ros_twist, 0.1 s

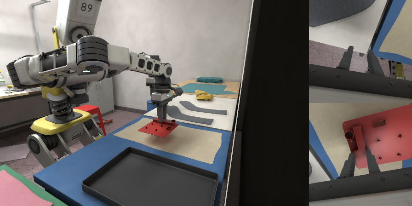R 457 59 68, -1 0 -100, -12 -99 0, 27. L 325 279 105, 0 0 -100, -4 -100 0, 35. Base. Camera 691 -574 319, -38 89 -26, 92 39 0

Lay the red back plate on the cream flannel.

right_twist: {linear: {x: 0.061, y: 0.105, z: -0.122}, angular: {x: 0.00, y: 0.00, z: 0.00}}
right_gripper: {position: 0.000}
left_twist: {linear: {x: 0.000, y: 0.000, z: 0.000}, angular: {x: 0.00, y: 0.00, z: 0.00}}
left_gripper: {position: 0.035}
cmd_vel: {linear: {x: 0.000, y: 0.000}, angular: {z: 0.00}}
